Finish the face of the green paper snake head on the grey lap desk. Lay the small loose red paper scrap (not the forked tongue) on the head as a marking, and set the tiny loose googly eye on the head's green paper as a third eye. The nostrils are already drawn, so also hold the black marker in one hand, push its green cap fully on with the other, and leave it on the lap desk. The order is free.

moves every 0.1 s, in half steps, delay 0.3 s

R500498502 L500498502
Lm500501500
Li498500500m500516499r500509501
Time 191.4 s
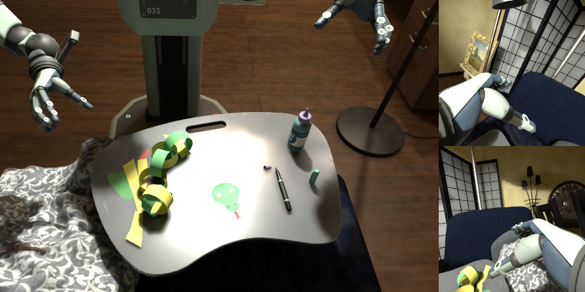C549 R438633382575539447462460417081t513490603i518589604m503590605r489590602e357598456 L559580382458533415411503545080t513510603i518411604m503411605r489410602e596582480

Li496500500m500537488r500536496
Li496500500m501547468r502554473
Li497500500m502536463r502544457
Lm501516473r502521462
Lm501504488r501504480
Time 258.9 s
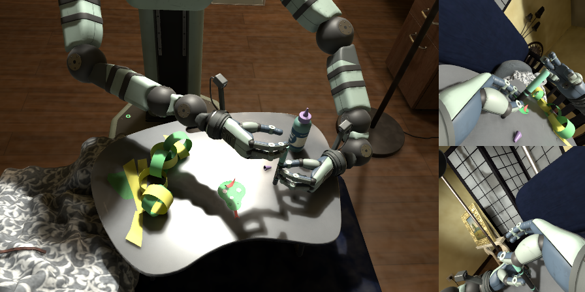C549 R541641376598515509510489401031t513518605i520561605m506561605r491534555e431640432 L547665377401501514514495599007t514472605i520453606m505452605r491463547e582627456

R505494505485496534500
R505494503485498536500
R505494505485498536500
R505494505485496534500
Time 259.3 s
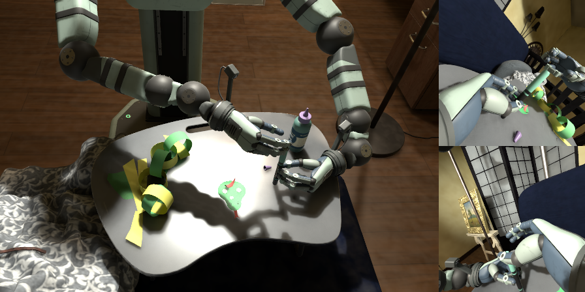C549 R542641376592539508517481403031t513518605i520561605m506561605r491534555e431634427 L547665377401501515514496599007t513472605i520453606m505452605r491463547e582627456

R505494505485496534500
R507494503485496534500e525462484
R507494503483496534500
R507494505483496534500
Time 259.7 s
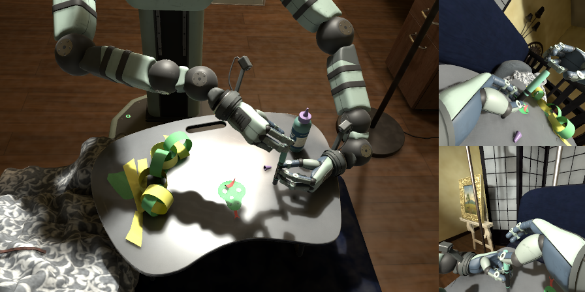C549 R542641377579562505525476406031t513518605i520561605m506561605r491534555e433625422 L547665377401501515514495599007t513472605i520453606m505452605r491463547e582627456

R505494505485496534500
R505496505485496536500
R505496503485498536500
R507494505484498532500
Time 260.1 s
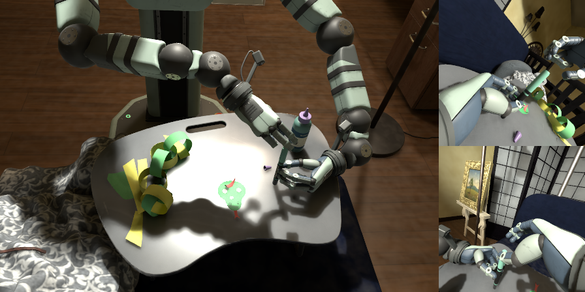C549 R544640377559581497535472411031t513518605i520561605m506561605r491534555e439616419 L547665377401501515514495599007t513472605i520453606m505452605r491463547e582627456

R507496505487498527500
R503498503490498522500e532480505
R501498504493498516500
R500498502496498509500
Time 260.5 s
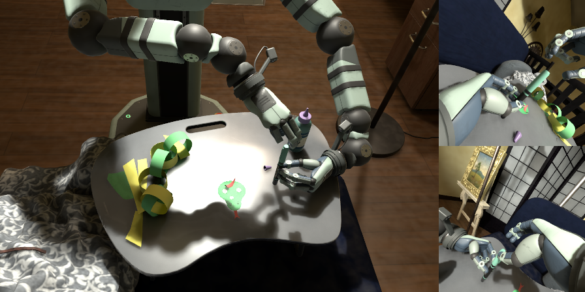C549 R544640377541591490542472414031t513518605i520561605m506561605r491534555e447608419 L547665377401501515514495599007t513472605i520453606m505452605r491463547e582627456

hold
hold
hold
Rt513505500i501510501m500504501r500500501
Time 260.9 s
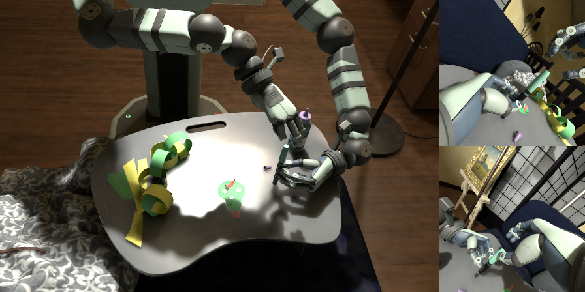C549 R545640377531594486546472416031t513518605i520561605m506561605r491534555e450606420 L547665377401501515514495599007t513472605i520453606m505452605r491463547e582627456

Rt533521494i501526498m500518503r500499513
Rt543538481i502545487m499547496r498521540
Rt531551468i501547478m498559483r495564540
Rt503553462i500530483m498546479r494583516
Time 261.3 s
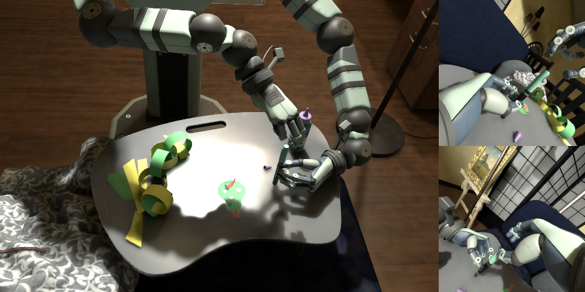C549 R545640377531594487546472416033t526523605i521571606m506567607r492533558e450606420 L547665377401501515514495599007t513472605i520453606m505452605r491463547e582627456

Rt488537473r496569487
Rt490516487i500505495m499505495r499526487
Rt495502499i498494505m499494505r500506495
Rt498488508i493470519m499461518r501481511
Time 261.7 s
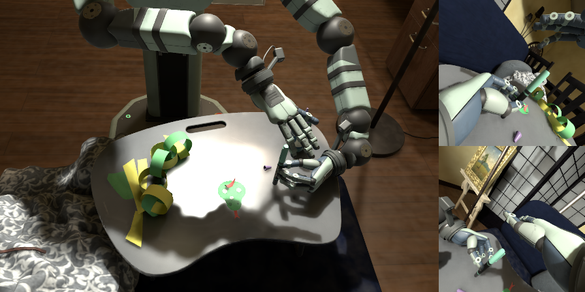C549 R545640377531594487546472416026t554582565i522616587m504625590r486610592e450606420 L547665377401501515514495599007t513472605i520453606m505452605r491463547e582627456

Rt492476512i492441522m500425504r503444510
Rt482466508i495435513m502422472r505422482
Rt473464497i499451501m503450457r505439460
Rt479473494i501476497
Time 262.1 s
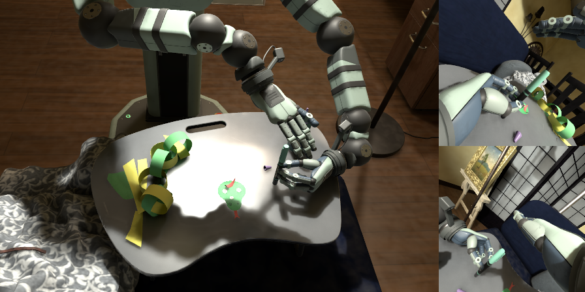C549 R545640377531594487546472416000t546576571i515590604m503586606r487594599e450606420 L547665377401501514514495599007t513472605i520453606m505452605r491463547e582627456

Rt487484496i501491498r501495481
Rt494494498i500497499r500499494
Rt498498499r500500496
R494506499t499499499
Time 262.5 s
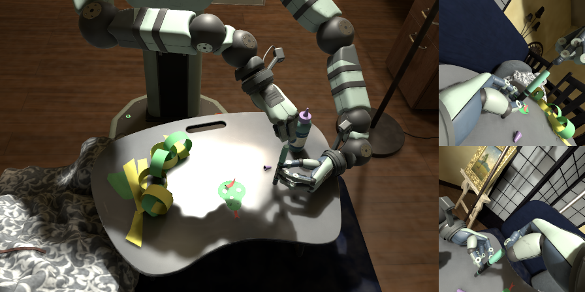C549 R545640377531594487546472416000t521540569i514543606m505537564r492533560e450606420 L547665377401501514514495599007t513472605i520453606m505452605r491463547e582627456

R491514498t499499499i500499500r500501498
R491518498
R496514501
R498512502
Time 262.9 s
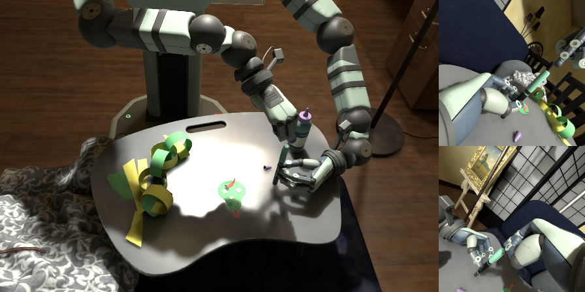C549 R544641377531594486546472416000t519538568i514540605m506536563r492533556e449607419 L547665377401501514514495599007t513472605i520453606m505452605r491463547e582627456

R498510502
R497512503
R498516500
R498520500i500501500
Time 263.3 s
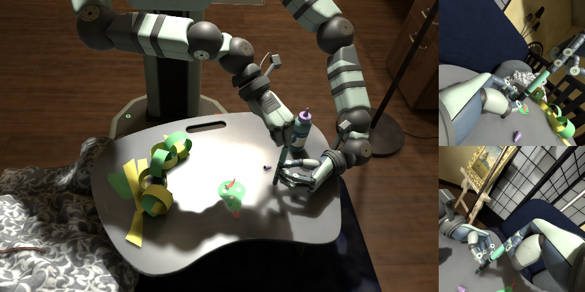C549 R544644377532594486546472416000t518537567i515540604m506536563r491534556e448608419 L547665377401501514514495599007t513472605i520453606m505452605r491463547e582627456

R498526500502500502500
R497530503i500501500 L498502500
R496532501i500501500
R496534501
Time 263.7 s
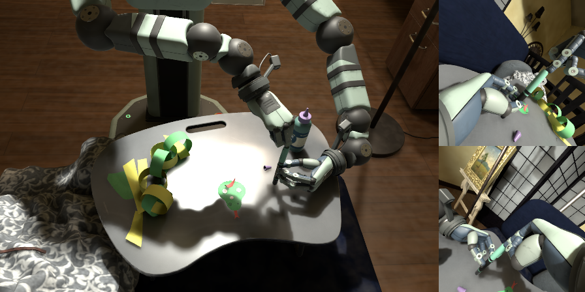C549 R544644376533593486546471416000t518537567i515539604m506536563r491534556e448608419 L547665377401501514514495599007t513472605i520453606m505452605r491463547e582627456

Ri500501500
Ri500501500
hold
hold
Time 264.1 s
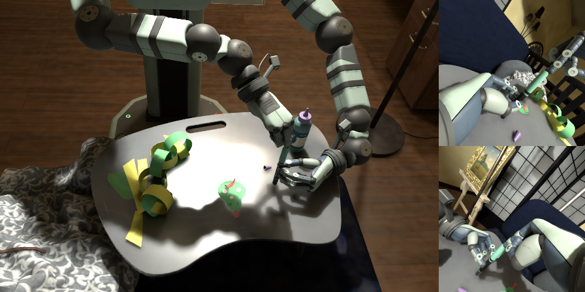C549 R544644377534593486545471416000t518537567i515539604m506536563r491534556e448608419 L547665377401502514514495599007t513472605i520453606m505452605r491463547e582627456

R498522500
R498510500i499501500
R498496502e507500503
R497480503e504498501
R493462504500500500500
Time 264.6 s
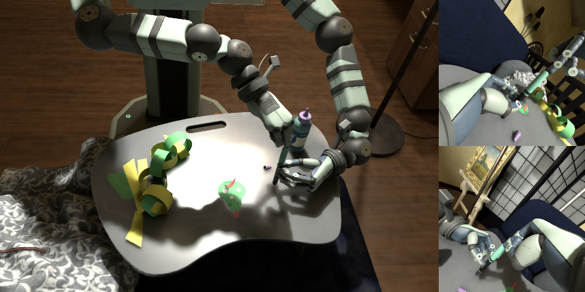C549 R544644376532594486546472416000t518537567i515539604m506536563r491534556e448608419 L547665377401501514514495599007t513472605i520453606m505452605r491463547e582627456

R486452503i500501500
R486458501
R488470501i500501500
R494482499i500502501
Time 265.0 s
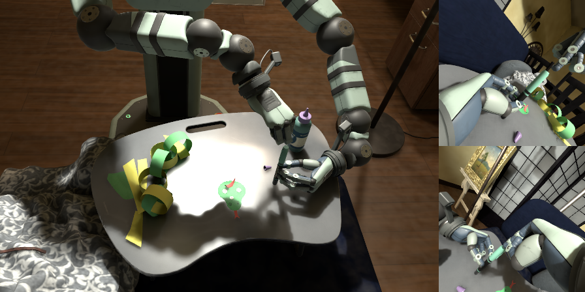C549 R543639377532594487546473416000t518537567i515538604m506536563r491534556e448606419 L547665377401501515514495599007t513472605i520453606m505452605r491463547e582627456

R496492501
Ri500501500
Ri500501500
R496500501
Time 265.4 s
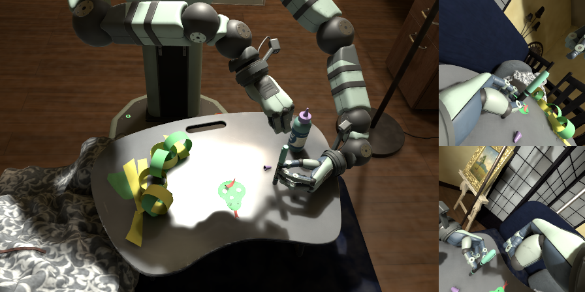C549 R541634376532594487546473416000t518537567i515538604m506536563r491534556e447604418 L547665377401501515514495599007t513472605i520453606m505452605r491463547e582627456

R484496501503502497500
R466490503511502494500 L500498502
R444482504518502490500 L503484503
R426476506524504489500e451518492 L507470503500500498500
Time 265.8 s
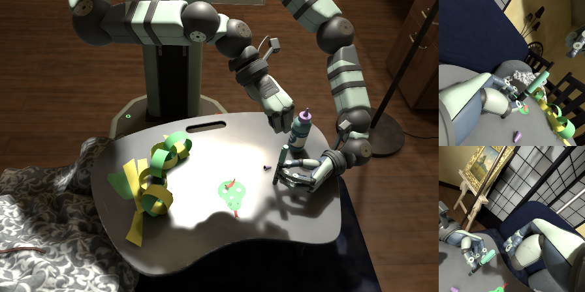C549 R541634376532594487546473416000t518537567i515540604m506536563r491534556e446604418 L547665377401501515514495599007t513472605i520453606m505452605r491463547e582627456

R412472509528504486500e434508489 L508460500496504493500
R404474510531504483500e417488487 L508460500493506485500
R398474510529506484500e401474488 L503472497489510476500
R394476512527506484500e389466495 L499484496485514470500
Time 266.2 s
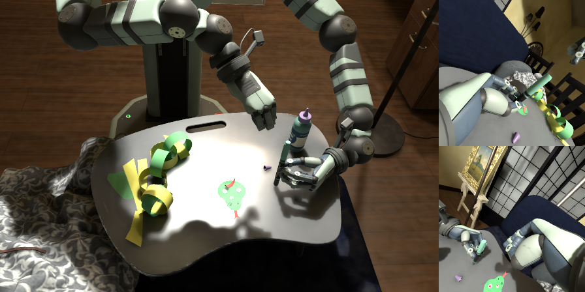C549 R527629378540592502541484410000t518537567i515540604m506536563r491534556e435607416 L549661377401504515515496599006t511472604i520454605m505451605r491463547e585624458

R393482515521506485500e383470507 L497488497485516466500t502488497
R393486517517506484500e381484519 L497492497485516466500
R394490519511508485500e390508532 L495492497485516466500
R393494517509508486500e392518541 L493492497485518466500t503487496
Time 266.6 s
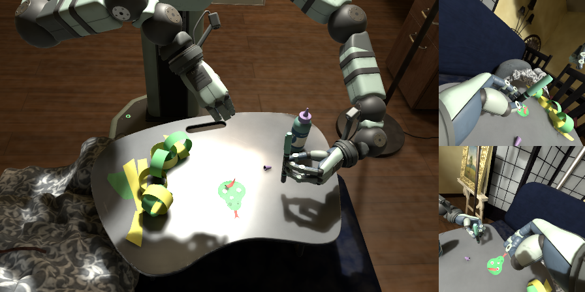C549 R505624380551585516536497407000t518537567i515540604m506536563r491534556e412601415 L550657376406525523524501597006t511472605i520454605m505451605r491463547e587614454

R391496517507508486500e390506552 L495490497485516466500
R394496519505508485500e389502565 L495492497485516466500
R402494519503508487500e404500568 L495492497485516468500
R414496516504506489500e418496567 L493492497485516468500
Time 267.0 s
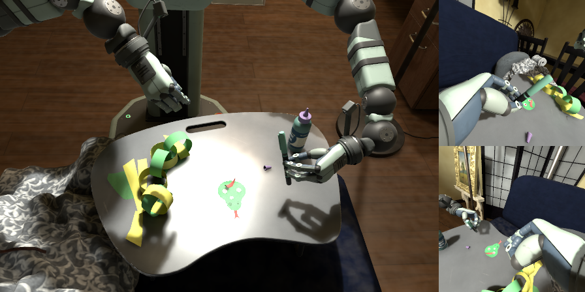C549 R486623383559579519530500405000t518537567i515540604m506536563r491534556e388603423 L549657375416546529535504594006t511472605i520454605m505451605r491463547e587605450

R494504499500500500500 L496500501503498503500
R492498500
L504504507
R503496503 Lt504487496
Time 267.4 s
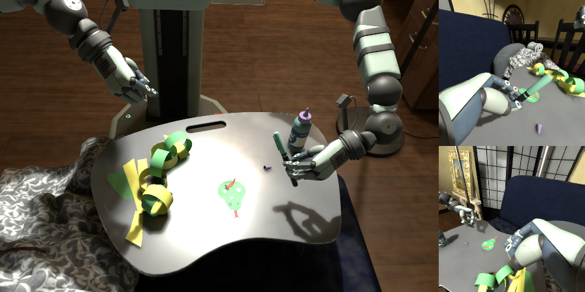C549 R476622385564575518527500404000t518537567i515540604m506536563r491534556e380603428 L549656374431565532545504589006t511472605i520454605m505451605r491463547e586599447

hold
R500500500 L498498500
R512500499500498502500 L496496501497502497500
R528500498499498504500 L496496501494506489500
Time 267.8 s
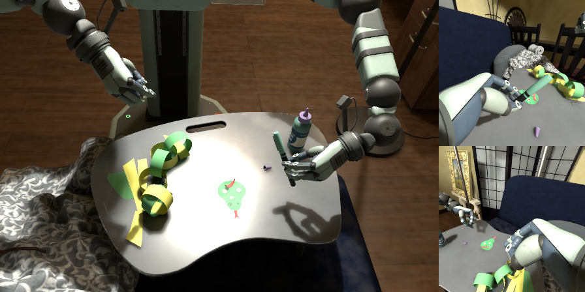C549 R475622385564575517527499404000t518537567i515540604m506536563r491534556e379602428 L549657375425558531541504591007t512472605i520454605m505452605r491463547e587600448

R542498497499496506500 L496494499490510482500
R548500496499496506500 L496494499488512474500
R550500493499496506500 L496494499485514470500
R548500494499496504500 L496494499485516470500
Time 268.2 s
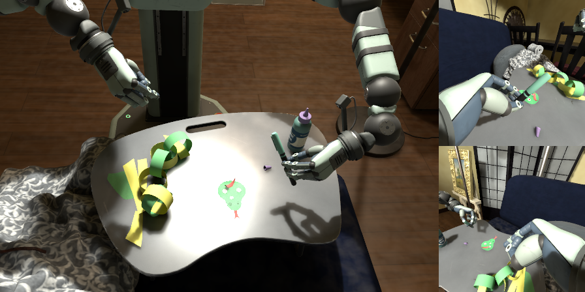C549 R479622385562576518528499404000t518537567i515540604m506536563r491534556e385601425 L549656375429563532544504590006t513472605i520454605m505452605r491463547e586598447

R542498497497496505500e546496478 L494496499484518471500
R534498497497498505500 L493498497482520473500
R520498500 L496502499481524478500
L498506498479526480500
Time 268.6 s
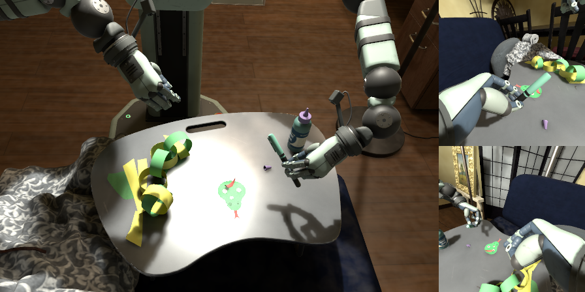C549 R490622383558579520532500405000t518537567i515540604m506536563r491534556e394599419 L549656374450581531556503583006t513472605i520454605m505452605r491463547e585589445

L500510498478528484500
L498512500479530488500
L500512500481532490500
L500512500479532490500
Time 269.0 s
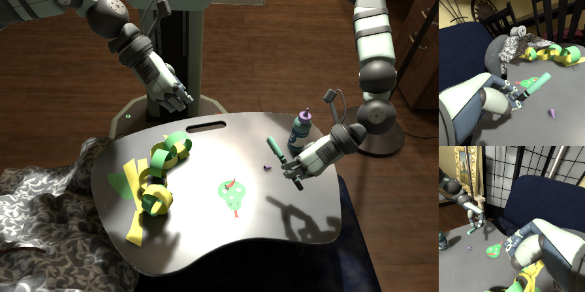C549 R493622383557580519532500405000t518537567i515540604m506536563r491534556e397598418 L550658373466590527569504573006t513472605i520454605m505452605r491463547e582585442

L500514500479530490500
L500514502479530490500
L500514500479532490500
L500512500479532490500
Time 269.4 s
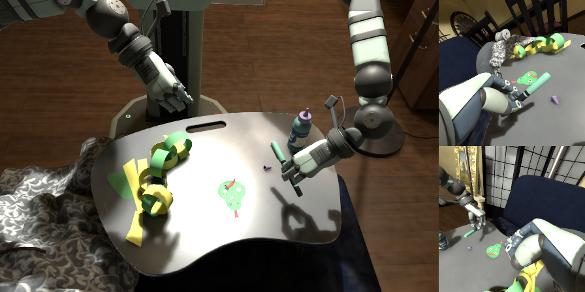C549 R493622383557580519532500405000t518537567i515540604m506536563r491534556e397598418 L550661372478596520584508554006t513472605i520454605m505452605r491463547e579585439

L500514502479530490500
L500514502481528490500
L500520502486522491500
L498524500489516494500
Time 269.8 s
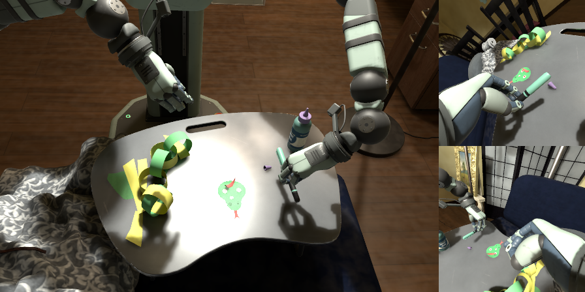C549 R493622383557580519532500405000t518537567i515540604m506536563r491534556e397598418 L551664372488599509594508532006t513472605i520454605m505452605r491463547e576585437

L498528502
L500530502
L498530502
L498526502
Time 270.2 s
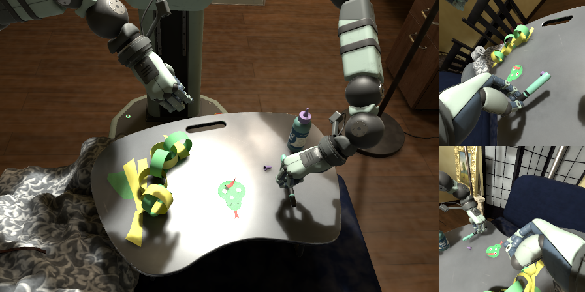C549 R493622383557580519532500405000t518537567i515540604m506536563r491534556e397598418 L551669371494600501598506517006t513472605i520454605m505452605r491463547e574587435

L498514502
hold
L498500502
hold
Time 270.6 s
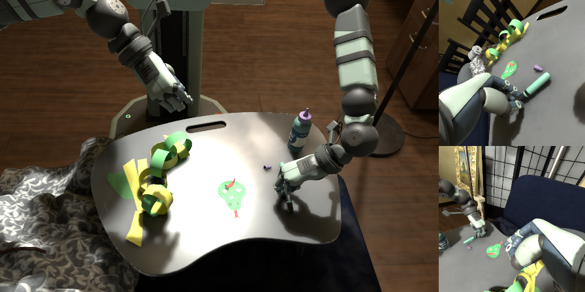C549 R493622383557580519532500405000t518537567i515540604m506536563r491534556e397598418 L551675371494600501598506517007t513472605i520454605m505452605r491463547e573591434

hold
L498500502500502500500t504486495i498506498
Lt503489497i499505499m500503499
Lt501497499i500502499m500501499
Lt500501500i500500499m500500499
Lm500499500
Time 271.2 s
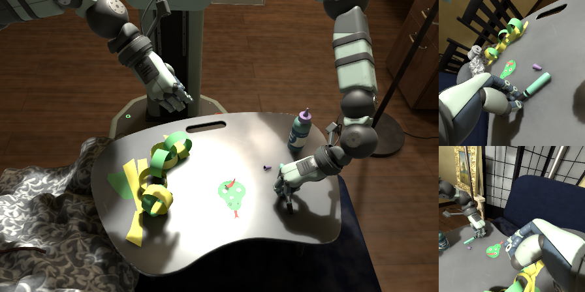C549 R493622383557580519532500405000t518537567i515540604m506536563r491534556e397599418 L551675371494600501598506517007t513472605i520453606m505452605r491463547e573591434

Lt500501500i500499500
Li500499500m500498500
Lt500503500i500497500m500496500
Lt500506499i500491500m500493500r500501502
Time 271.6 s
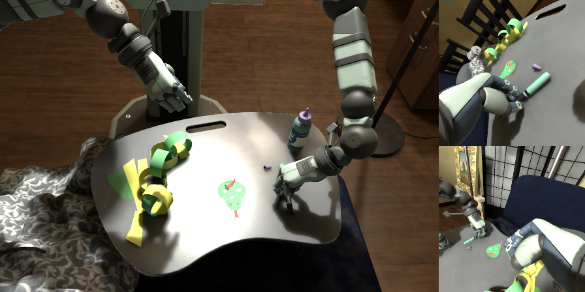C549 R493622383557580519532500405000t518537567i515540604m506536563r491534556e397599418 L551676371494600501598506516010t513474605i520453605m506451604r491463547e573591434

Lt500509499i500490500m500492501r500502505
Lr500502505
Lt500502500r500502505
Lt500498500r500501504
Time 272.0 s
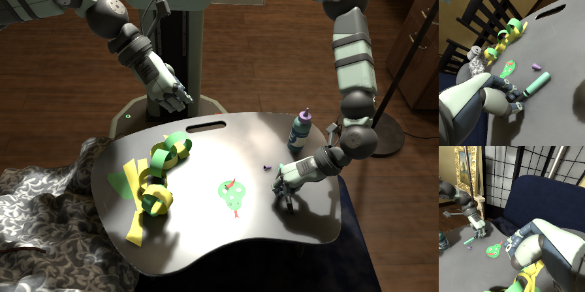C549 R493622383557580519532500405000t518537567i515540604m506536563r491534556e397598418 L551676371494600501598506516019t513478605i520447605m506446605r491464548e573591434

L498494502
L498482502r500500502
L498466502
L498448502
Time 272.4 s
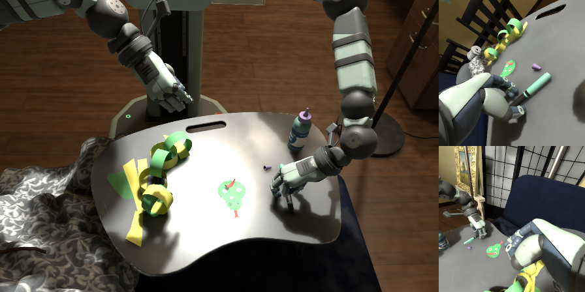C549 R493622383557580519532500405000t518537567i515540604m506536563r491534556e397598418 L551676371494600501598506516027t513481604i520442605m506442605r492466554e573591434

L498434502500498500500
L502428502504494501500
L506428501507490503500
L511438502513484505500
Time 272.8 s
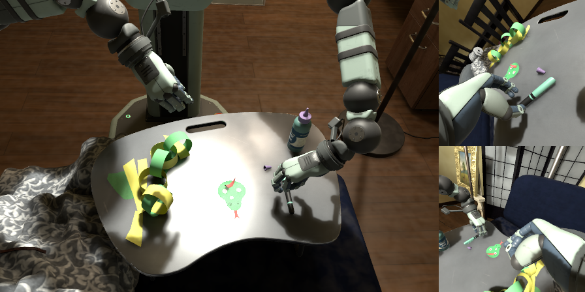C549 R493622383557580519532500405000t518537567i515540604m506536563r491534556e397598418 L551668371494600500598506517026t513480604i520442605m506441605r492466555e575584436

L515446501520478506500
L516454499522474508500
L518456498522472510500
L518458500522472510500
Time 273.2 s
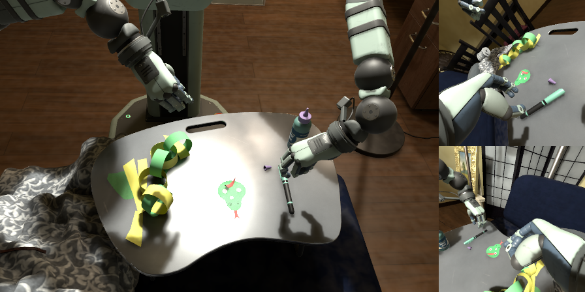C549 R493622383557580519532500405000t518537567i515540604m506536563r491534556e397599418 L553654371491599507596507526026t513480604i520442605m506441605r492466555e576578438

L518456500522472508500
L518456500522472508500
L516458501522472508500
L516460501522474508500
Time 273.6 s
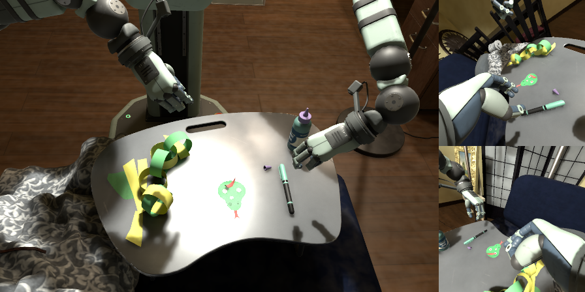C549 R493622383557580519532500405000t518537567i515540604m506536563r491534556e397598418 L557644371481596522587506548026t513480604i520442605m506441605r492466555e577577439

L515464501520476508500e490506490
L511472502515482505500
L507480503509488504500
L502488502504494501500
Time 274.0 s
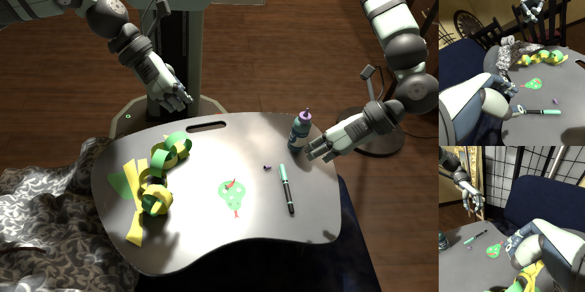C549 R493622383557580519532500405000t518537567i515540604m506536563r491534556e397598418 L561636371470590531576502565026t513480604i520442605m506441605r492466555e577576439

L500494502
hold
hold
hold
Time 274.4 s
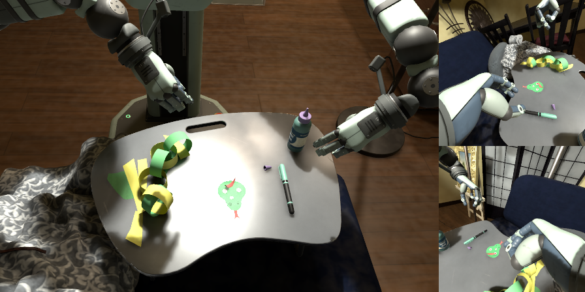C549 R493622383557580519532500405000t518537567i515540604m506536563r491534556e397598418 L562634371467588534572500569026t513480604i520442605m506441605r492466555e576576439

hold
hold
hold
hold
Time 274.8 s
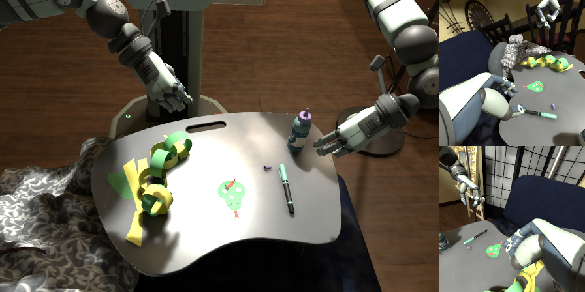C549 R493622383557580519532500405000t518537567i515540604m506536563r491534556e397598418 L562633371467588534572500569026t513480604i520442605m506441605r492466555e576576439

hold
hold
hold
hold
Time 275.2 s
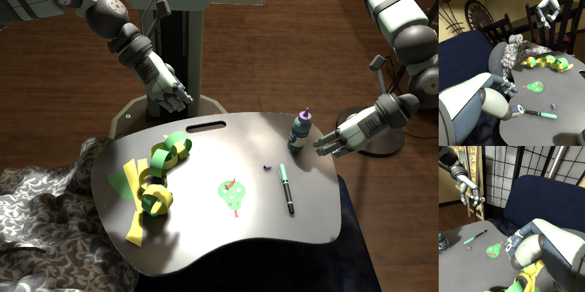C549 R493622383557580519532500405000t518537567i515540604m506536563r491534556e397598418 L562633371467588534572500569026t513480604i520442605m506441605r492466555e576576439

done
